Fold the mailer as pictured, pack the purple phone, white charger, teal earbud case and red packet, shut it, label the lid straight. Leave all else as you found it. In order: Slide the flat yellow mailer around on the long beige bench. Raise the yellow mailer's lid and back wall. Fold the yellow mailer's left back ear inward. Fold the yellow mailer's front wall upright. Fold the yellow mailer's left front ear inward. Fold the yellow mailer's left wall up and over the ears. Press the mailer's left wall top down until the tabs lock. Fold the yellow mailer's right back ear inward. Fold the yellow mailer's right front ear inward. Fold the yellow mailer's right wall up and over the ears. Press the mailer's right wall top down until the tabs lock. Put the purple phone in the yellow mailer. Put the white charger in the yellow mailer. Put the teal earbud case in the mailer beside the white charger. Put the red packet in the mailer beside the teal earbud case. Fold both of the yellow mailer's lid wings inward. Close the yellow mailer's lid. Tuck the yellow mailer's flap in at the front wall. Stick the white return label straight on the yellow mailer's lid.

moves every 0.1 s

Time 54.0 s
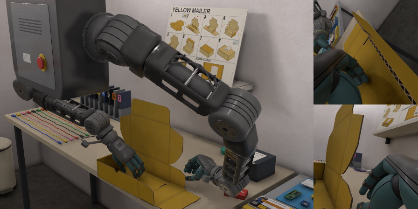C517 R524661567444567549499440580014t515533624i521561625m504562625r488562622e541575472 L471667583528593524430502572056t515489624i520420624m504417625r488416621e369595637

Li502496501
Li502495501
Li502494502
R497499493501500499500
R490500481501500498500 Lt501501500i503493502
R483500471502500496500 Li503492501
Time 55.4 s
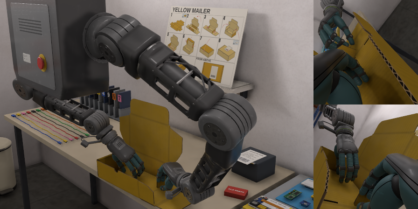C517 R500663554466575556478435573013t515533624i521561625m504562625r488562622e534574456 L470667584529593523430503572057t515490624i521419625m504417625r488416621e368595637

R480500526502499488500 Li503487500
R487500530501499489500m500500501
R493501531500499490500 Li503487500
R498500526500499493500 Li503487500
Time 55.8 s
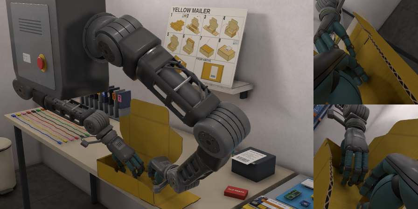C517 R493664567478579557465439571014t515532624i521561625m504561626r488561622e532580460 L470667584529593524430503572057t515490624i521418625m504417625r488416621e368595637

R500499514r499502500 Lt501500500i503486500
hold
hold
R500492492
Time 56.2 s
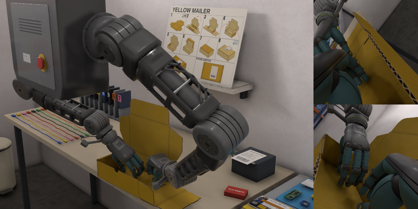C517 R492664571480580557463440571014t515532624i521561625m504561626r487562621e532582462 L470667584529593524431503572057t515490624i521418625m504417625r488416621e368595638

R496478480
R492470466499501503500 Li503486500
R490469455498502506500
R490474449498503508500
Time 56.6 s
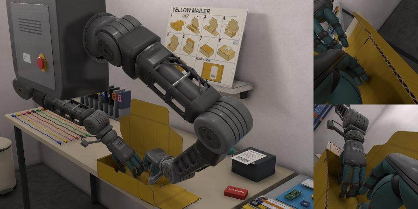C517 R489654560478579557466439572014t515532624i521561625m504561626r487562621e531573451 L470667584529593523431503572058t515490624i521417625m504417625r488416621e368595638

R490478446499504509500r501500500
R490486443499503508500 Li503486499
R489494442499502506500
R490504444499501504500r500499500
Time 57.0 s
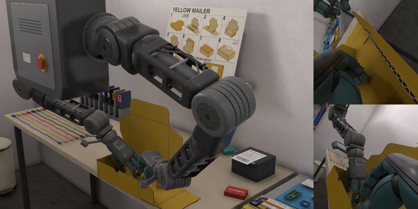C517 R485647541473578557475438574014t515532624i521561625m504561626r488563621e529559439 L470667584529593523431503572058t515490624i521417625m504417625r488416621e368595638

R491513451
R495525465 Lt500499500i503486500
R499537481
R507536500
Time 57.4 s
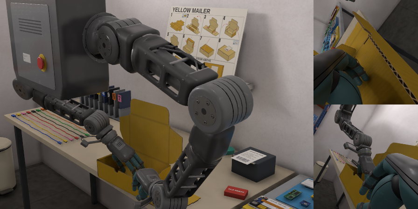C517 R481656523471577557477437574014t515532624i521561625m504561626r488562621e527560438 L470667584528593524430503572058t515490624i521417625m504417625r488416621e368595638

R517522515498499500500e504518513
R526507525495498501500 Li503486500
R528500529491496503500
R522499532489493503500
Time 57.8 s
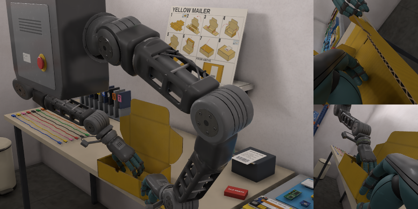C517 R488662531468580551476441577014t515532624i521561625m504561626r488561621e529565443 L470667584529593524430503572057t515489624i521416625m504417625r488416621e368595637

R514498536489490503500
R504497537490489502500r499501500 Lt500501500
R493497536491488502500
R483498530492488502500
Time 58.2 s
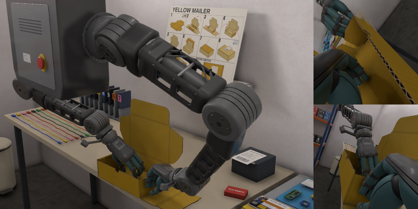C517 R490662545459584535467451581013t515532624i521561625m504560625r487562621e537567453 L470667584529593524430503572058t515489624i521417625m504417625r488416621e368595637

R477499523493488502500m500502500
R472500515494489502500i500503501m500501500r501500500
R469501509496490501500
R474501504497493501500i500503501
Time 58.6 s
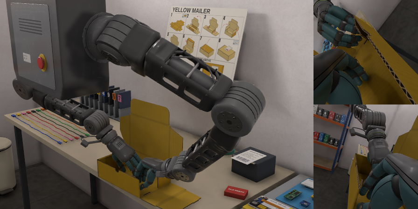C517 R480662553453586521456456578014t515532624i521560625m504562625r488562621e542570467 L470667584529593524430503572058t515490624i521416625m504417625r488416621e368595638

hold
R493501497i501505501
Li503492500
R503498493501503502500i502506501 Lt500496500i501498500m500501500
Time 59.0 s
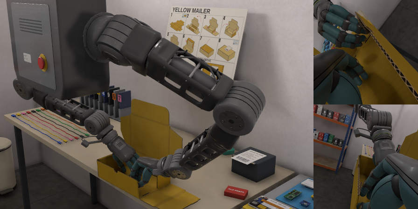C517 R477662554453586519454457578013t515532624i520558624m504562625r488562621e543571470 L471667584529593524430503572061t515490624i521412625m504417625r488416621e368595637

R518494485502508503500i502507502 Lt501491500i500503500m500502500
R527492477503513504500 Lt501490500i500505500
R528492474504516504500 Lt502492500
R520494473505516507500t500487500i500514499m500512500r500510500 Lt502496500i501505501
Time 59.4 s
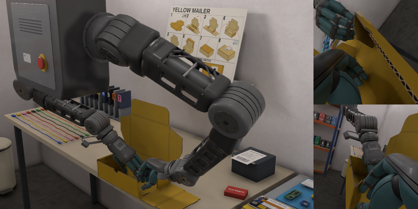C517 R485659547452583529468453582016t515532624i522565626m504562625r488562621e538567456 L471667584529593524430503572054t513485624i520414625m504419625r488416621e369595637

R513496472506516509500t500476500i501527498m500524500r500524500 Lt502499500m500499500
R516497473506515510500t500468500i501536497m500529500r500533500 Lt502501500
R522498474505514511500i499531495m500521500r500523500 Lt502502500i502503500
R530499477505513512500i498509499m500512499r500512499 Li502502500m500499500
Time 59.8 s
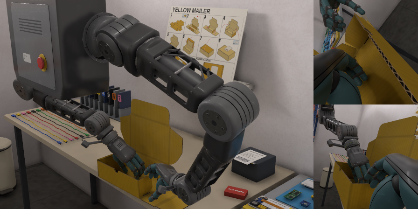C517 R492657537449573545492443582080t514502625i523602623m504591626r488594622e532564446 L471667584529593524430503572054t513485624i519414625m504418625r488416621e369595637

R533500478505513513500i498495502 Lt502502500
R534501479505513513500r500501500 Lt502503500
R534502478505512513500i500495501e499503501
R533509478504510511500
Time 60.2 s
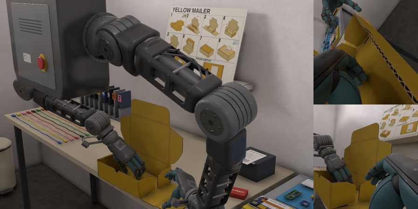C517 R505656528446560559517438577084t514497624i521597625m504596625r488597621e531564444 L471667584529593524430503572055t513486624i519414625m504417625r488416621e369595637

R530520478503507507500i500499500 Li502501501
R522530485
R513535497501501501500
R506530506
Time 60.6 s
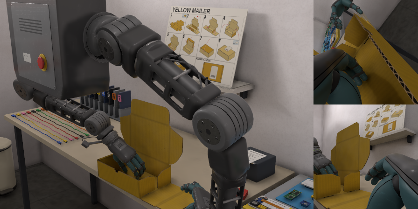C517 R516665522446554565526438574077t527505625i521596625m504596625r488597622e530572449 L472667583529593524430503572056t513488624i519416625m504417625r488416621e369595637

R498521508t490491499
R494513508t481484499
Rt478480499
Rt474476499
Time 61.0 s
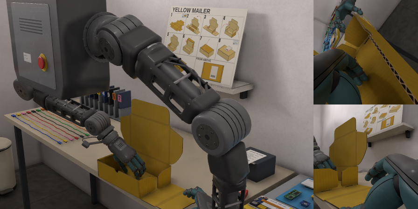C517 R517668523445554564527439575070t539511623i521596625m504596625r488597622e529575451 L472667583529593524430503572056t513488624i519416625m504417625r488416621e369595637

Rt470474498
R491508507501501497500t466472496
R484507516t463471494
R479503525502500499500t459467490i500505500m500506500r500506500
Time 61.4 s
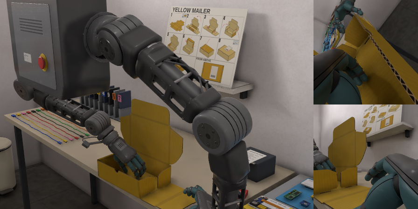C517 R516667524445554563528440575076t538505624i521596625m504596625r488597622e530574451 L472667583529593524430503572057t513489624i519417625m504417625r488416621e369595637

R483495529502499502500t459464487i500509499m500510500r500507500
R492487529502499506500t460468486i500508499r500507500
R501485526500500509500t463476485r500505500
R509484523498501511500t466488487
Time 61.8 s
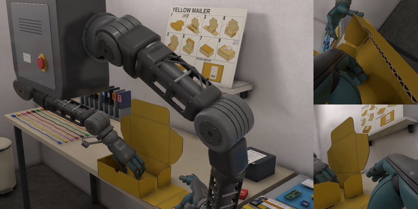C517 R512661534438549561533446577096t517472616i521606624m504606625r488606622e531572451 L471667584529593524430503572056t513486624i519413625m504417625r488416621e369595637

R516485522495502512500t471500493
R517486523493501513500t479509499
R507491521491501515500t500511507
R503494520489501515500t519514512
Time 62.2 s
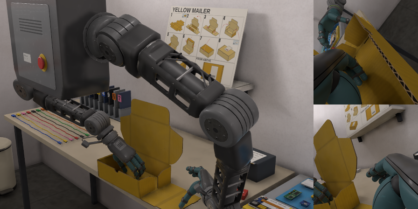C517 R517656542430542558544462581096t491476612i521606624m504606625r488607622e534570453 L471667584529593524430503572057t514487624i519414625m504417625r488416621e369595637

R501496519488501514500t522512511e509495508
R499497519487500514500t518508506
R497499518487500514500
R494500518486500514500t504508502i500495501m500494500r500495500
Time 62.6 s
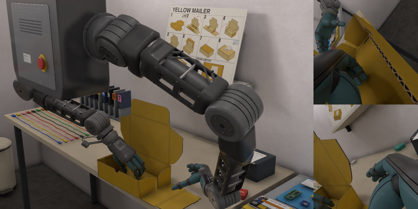C517 R517654550423537552550486585096t514488623i521606624m504606625r488607622e538568456 L471667584529593524430503572057t514487624i519414625m504417625r488416621e369596637

R492500517486500513500
R491500516485499512500t500505501i500496501m500499500r500495500
R490501513485498512500i500498500m500498500r500497500
R488501513485498512500t500499500i500499500m500499500r500499500
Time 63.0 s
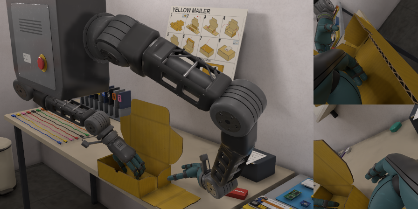C517 R514654556416532544550512586091t515494624i521600625m504602625r488601622e541567460 L471667584529593524430503572057t514487624i519414625m504417625r488416621e369596637

R487501514485498511500
R485499517486497510500
R485498519487496509500
R484496520489497508500t500503500i500499500m500499500r500498500
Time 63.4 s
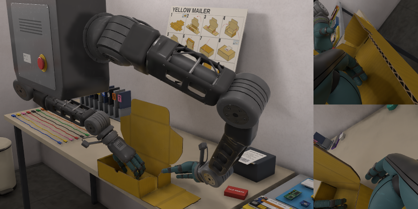C517 R508654562410527535543535583092t515493624i521600625m504600625r488601622e545565468 L471667584529593524430503572057t514488624i519414625m504417625r488416621e369596637

R484496518491501505500t500508502i500496501m500497501
R485496515494507502500t500506500i500495500m500494500r500495500
R486498512497513498500i500496500r500495500
R489501509499515494500t500508499i500490500m500489500r500488500
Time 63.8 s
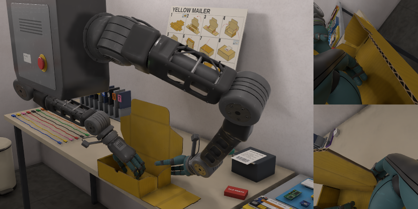C517 R502652569412526540548544576079t515500625i521594626m504595625r488596622e545566470 L471667584529593524430503572057t514488624i519414625m504417625r488416621e369596637

R490505506501512490500t500503500i500498500m500498500r500494500
R493506504502508488500t500516500i500491500m500494500r500498500
R495505501502504491500t501529497i500484499m500491499r500496500
R498503499501502495500t502534495i500480499m500488499r500495500
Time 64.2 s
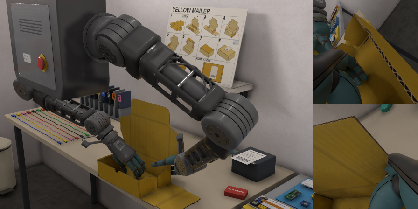C517 R500654572422537551562536569052t516518624i521582626m504586625r488590622e535575459 L471667584529593524430503572057t513487624i519414625m504417625r488416621e369596637

Rt499491500i500503500m500499500r500496500
Rt499478502i500509500r499498500
Ri500511500m500504501
Ri500503500
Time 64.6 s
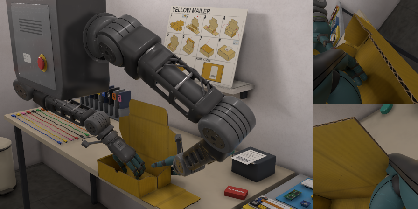C517 R500655572423538551563534569060t515511625i521586626m504585625r487587622e534576458 L471667584529593524430503572057t514487624i519414625m504417625r488416621e369595637

R501500499t500496500i500502500m500502500r499500500
R508498493t500488500i500509500m500510500r500510500
R517495484t500489500r500512500
R526492475r501508500e513471493
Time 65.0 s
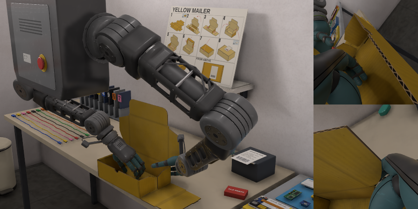C517 R503654569423538551563535569079t515500625i521594626m504594626r487596622e535573457 L471667584529593524430503572057t514487624i519414625m504417625r488416621e369596637

R529491470r500502500
R532490468r500499500
R530491466
R520493468504498496500 L492509498
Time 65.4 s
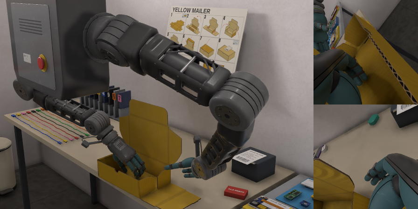C517 R515650556423538552563534569084t515497625i521596626m504596626r487597622e539560452 L471667584529593524430503572057t514488624i519414625m504417625r488416621e369595637

R506497472509496490500 L485509493
R495500474512495486500 L479508487
R492501474513495485500 L476507483
R493501473512495485500 L479508485
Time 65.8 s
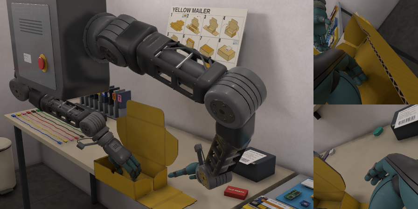C517 R516649546427543553563514576084t515497625i521596626m504596626r487597622e535557445 L467667580529592525430502571058t513488624i517413625m504417625r488416621e365596634

R494501474512495485500 L484509490
R493502475512495485500 L488509495
R492504475513495485500
R492506475513495485500
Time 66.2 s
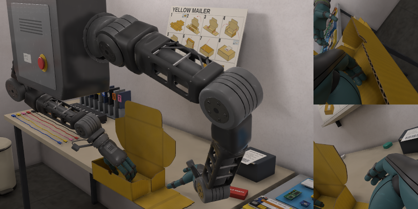C517 R513650536433549555558487581084t515497625i521596626m504596626r487597622e532557442 L464667578529592525430503571058t513488624i517413625m504417625r488416621e362596633

R492507475513495485500
R491508476512494486500
R491510476512494486500
R490511476512495485500
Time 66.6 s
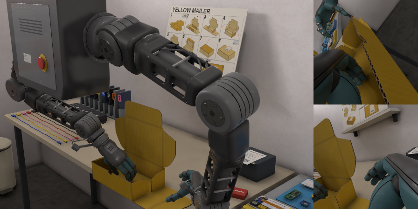C517 R511653527439553559546463581084t515497625i521596626m504596626r487597622e530559441 L464667578529592525430503571058t513488624i517413625m504417625r488416621e362596633

R490512476512495485500
R490512477512495485500
R491511478512494486500
R493508483508496490500
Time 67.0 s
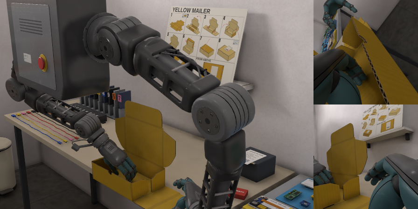C517 R507658518446555564530441575084t515497625i521596626m504596626r487597622e528564442 L464667578529592525430503571058t513488624i517412625m504417625r488416621e362596633

R496504492504498496500
hold
hold
R499500499
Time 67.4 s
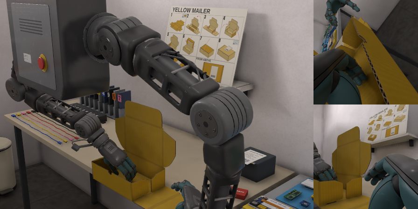C517 R507659516447554565527437573084t515497625i521596626m504596626r487597622e528566442 L464667578529592525430503571058t513488624i517413625m504417625r488416621e362596633

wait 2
R498500498
hold
R498501498
hold
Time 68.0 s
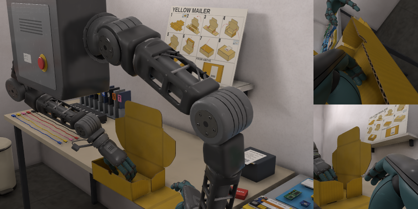C517 R507659516447554565527438573084t515497625i521596626m504596626r487597622e528566442 L464667578529592525430503571058t513488624i517413625m504417625r488416621e362596633

hold
hold
R502513497500501500500
R504525496500503500500
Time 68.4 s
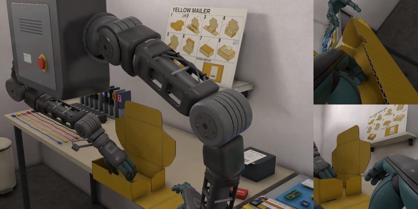C517 R507662515448554566527437573084t515497625i521596626m504596626r487597622e528567442 L464667578529592525430503571058t513488624i517413625m504417625r488416621e362596633

R503530502e496526515 L494509500
R498524510
R490514521
R483503526t500494500i500506500m500506500r500506500
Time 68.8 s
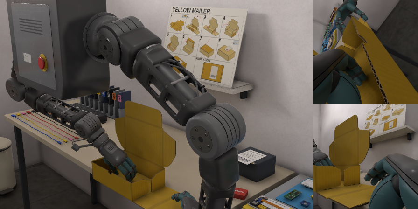C517 R506670521449554567529437572084t515497625i521596626m504596626r487597622e526576448 L464667578529592525430503571058t512488624i517413625m504417625r488416621e362595633

R488488521499499503500
R499477514499498506500t500495499i500505499m500506499r500505500
R510472513497499510500t500496499i500504499m500506500r500505500
R514474518496500514500t500496499
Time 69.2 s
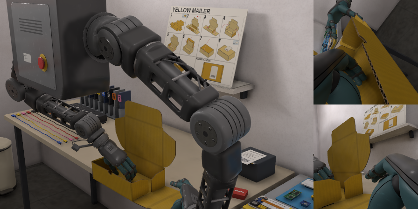C517 R506661528443550565534442575096t515488623i521602625m504605626r487606622e528572447 L464667578529592525430503571058t512488624i517413625m504417625r488416621e362595633

R514480521494501517500
R513487521492502518500i500503499
R510492519490502517500
R507494519489501517500
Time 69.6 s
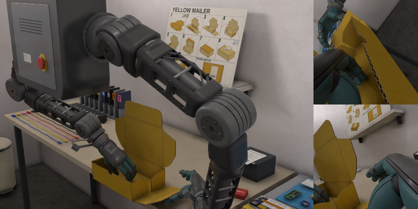C517 R511656536433543561547461579096t515486622i521606624m504606626r487607622e531569448 L464667578529592525430503571058t512488624i517413625m504417625r488416621e362595633

R503496519488501516500t501502501
R499497520488501516500
R497499519487501515500t501503501
R495499518486500515500t501507502i500495501m500495499r500495500
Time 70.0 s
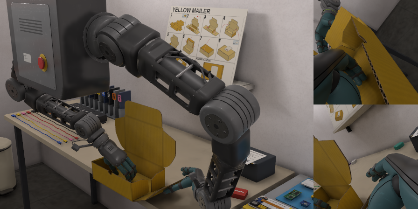C517 R511654544425537555554486583096t514486622i521606624m504606626r487607622e534568450 L464667578529592525430503571058t512488624i517413625m504417625r488416621e362595633

R493500517486499514500
R491500516486499514500t501508502i500495501m500496500
R490501515485499513500t501506502m500500501r500497500
R488501514485499513500t501509503i500496501m500499501r500499500e511495513
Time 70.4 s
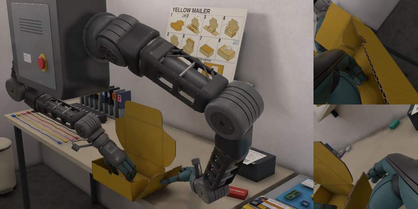C517 R508654550417532547552513584094t514492624i521600626m504602626r487601622e537567453 L464667578529592525430503571058t512488624i517413625m504417625r488416621e362595633

R487500515485498512500t501511503i500495501m500498500
R485500516486497512500t502512502i500495501m500497500
R484498518487496510500i500496501
R483497520488497508500t501508501i500497500m500498500r500498500
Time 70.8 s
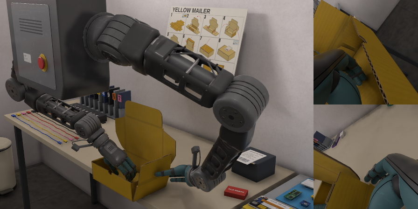C517 R502653556411526538545536582079t514503626i521594627m504599626r487601622e542565461 L464667578529592525430503571058t512488624i517413625m504417625r488416621e362595633

R484496520490501506500t501508501i500496500m500497500
R484496517492505504500t501510500i500495500m500496500r500494500
R486498512496510500500t502520499i500490500m500493500r500494500
R488499510499513497500t503527497i500486500m500492500
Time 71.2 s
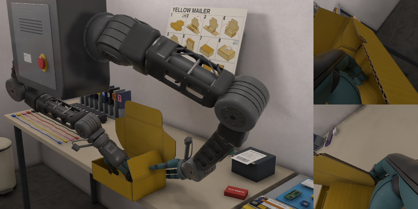C517 R498652563414526543550544574064t511509626i521585627m504593626r487595622e543566464 L464667577529592525430503571059t513489624i517414625m504417625r488416621e362595633

R489502508500513494500t505527496i500488499m500492499r500496500
R490504507501510491500t504525495i500489498m500492499r500495500
R490507504502507488500t502526491i500478495m500480498
R493507500501504490500t500512496i500485497m500485499r500497500
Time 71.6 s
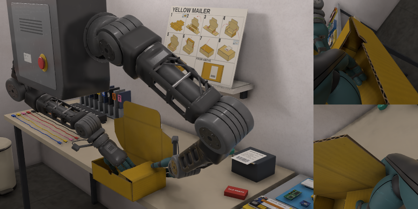C517 R495653566422534553563538568028t518534622i521574625m504581625r487591622e531575453 L464667578529592525430503571059t513489624i517413625m504417625r488416621e362595633

Rt498501499i500490498
Rt497492502i500497500m500496500
Rt496490503i500500501m500498500r500499500
R496503497t496490503i500501501m500499500
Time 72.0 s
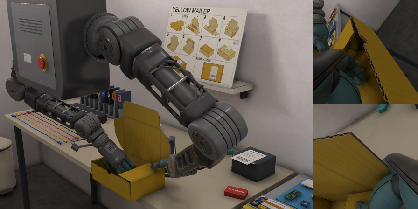C517 R495654566425537554565535567025t518532622i521569625m504575625r487589622e528577451 L463667577529593524430503571059t513489624i518414625m504417625r488416621e362595633

Rt497491502i500501500
Ri500501500m500499500 L495505501
Rt497495500i500501500 L492490498
Rt497496500i500501500 L489472493502500502500i502502500
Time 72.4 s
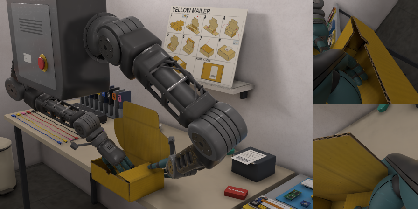C517 R494654566424537554565535567033t517524624i521571625m504574625r487589622e527577451 L461665577527593525430501571058t515489624i521415625m504417625r488416621e362595633

Rt498498500m500499500 L490457487t501501500i501502500m500499500
Rt498487501i500514501m500511501 L495455481502501499500
Rt498487501 L506463472504502497500t500502500r500499500
Rt497492500i500505500m500504500r500492500 L516472463505503495500m500499500
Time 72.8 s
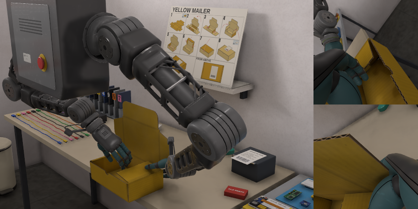C517 R494654566424537554565535567055t517513625i521583626m504584626r487588622e527577451 L461649568530591528431500573059t515490624i521416625m504416625r488415621e360595631

Rt497492500i500504500m500503500r500497500 L523478457506503494500
Rt497493500 L527482456506503494500
Rt496493500i500503500 L531494458504502496500
L533506463
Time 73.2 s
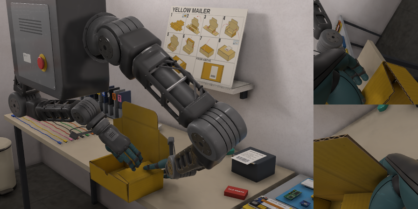C517 R494654566424537554565535567065t516505625i521585626m504585626r487585622e528577451 L472643552537587533434500575060t515491624i521416625m504416625r488415621e370607616

L530518476
Rt496500499 L525524489t500494500i500505500m500505500r500505500
Rt496501499 L518530501
Rt498502500 L514531506t500488500i500511500m500511500r500511500
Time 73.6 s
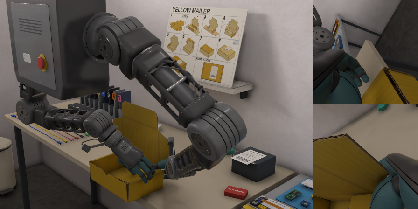C517 R494655566424538554565535567064t513506624i521585626m504585626r487585622e527577451 L482653547537587533434499575052t514487624i521421625m504420625r488420621e379612608

Rt502502500 L512530509t501495500i500502500m500501500r500506500e509500507
Rt502502501 L511528509t503486499i500506499m500503499r500505500
Rt502502500 L508524508t503486498i500507499m500503499r500504500
L506517505t501493500i500504500m500502500
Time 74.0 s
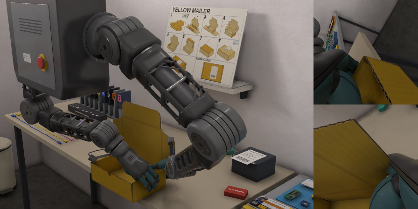C517 R494655566425538554565535567062t515508624i521585626m504585626r487586622e527577451 L486663550537587533434499575031t515474623i521429625m504426625r488427622e382612610

L504510503t501498500i500502500m500503500r500504500
L503505501t501499500i500502500m500503500r500505500
L502502501t501497500
L501502500m500502500
